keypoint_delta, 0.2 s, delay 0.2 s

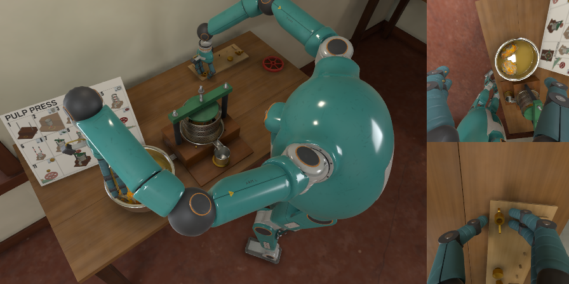R -21 1074 1127, -1 100 -1, -71 0 70, 36, tips 0 -27 145, 12 27 147, -12 26 147. L -248 712 408, 0 100 0, -38 0 93, 126, tips 0 88 137, 12 -87 139, -12 -87 139. Base. Camera 1104, 2 83 56, 100 -2 0

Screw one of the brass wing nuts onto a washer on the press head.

R500500500491499509509499491t500507501i500491500m500493500 L500500500t500499501i500501500m500501500 B500500500
